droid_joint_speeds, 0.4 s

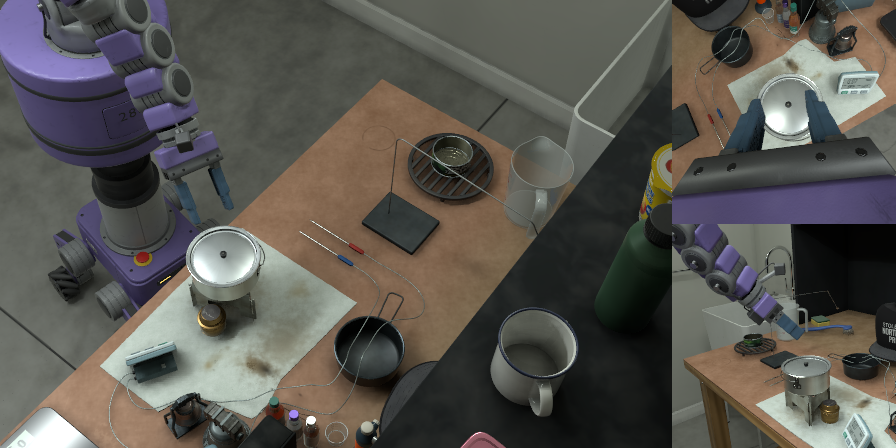R joints 9 7 15 35 26 -11 131, 553 -93 1107, 67 -13 -73, -19 -98 0, 50. Torso joints 199. Base. Camera 1353 -549 2306, -43 40 -81, 66 75 2

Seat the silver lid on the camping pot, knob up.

[-0.01, 0.00, 0.00, 0.00, 0.01, 0.00, 0.00, 0.47, 0.000, 0.000, 0.000, 0.000]
